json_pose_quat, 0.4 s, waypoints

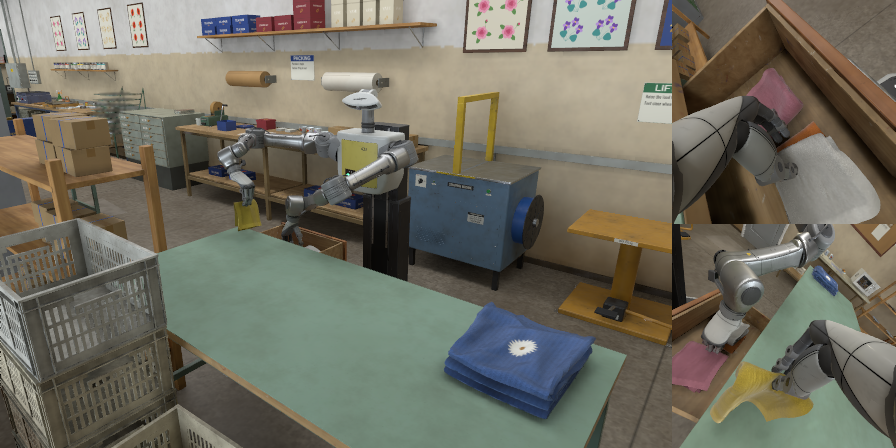R 554 -319 967, 0 -2 -100, 0 100 -2, 2, tips 16 34 135, 26 52 135, 4 53 136, -11 52 131. L 379 -183 720, 0 44 -90, 0 90 44, 43, tips 14 -21 134, 25 -81 135, 7 -80 135, -11 -78 131. Base. Camera 1885 1365 1600, -71 -62 -33, -65 76 -1
{"right": {"position": [0.554, -0.319, 0.967], "rotation": [0.001, 0.000, 1.000, -0.012], "gripper": 0.002, "thumb": [0.016, 0.034, 0.135], "index": [0.026, 0.052, 0.135], "middle": [0.004, 0.053, 0.136], "ring": [-0.011, 0.052, 0.131]}, "left": {"position": [0.379, -0.183, 0.720], "rotation": [0.000, 0.000, -0.974, -0.225], "gripper": 0.043, "thumb": [0.014, -0.021, 0.134], "index": [0.025, -0.081, 0.135], "middle": [0.007, -0.080, 0.135], "ring": [-0.011, -0.078, 0.131]}, "base": [0.000, 0.000, 0.000]}

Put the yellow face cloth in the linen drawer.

{"right": {"position": [0.554, -0.319, 0.968], "rotation": [0.000, 0.000, 1.000, -0.005], "gripper": 0.000, "thumb": [0.021, 0.070, 0.120], "index": [0.020, 0.034, 0.127], "middle": [0.006, 0.042, 0.131], "ring": [-0.011, 0.052, 0.132]}, "left": {"position": [0.379, -0.193, 0.729], "rotation": [-0.003, 0.001, -0.975, -0.224], "gripper": 0.042, "thumb": [0.013, -0.021, 0.134], "index": [0.024, -0.080, 0.135], "middle": [0.006, -0.080, 0.135], "ring": [-0.011, -0.080, 0.132]}}
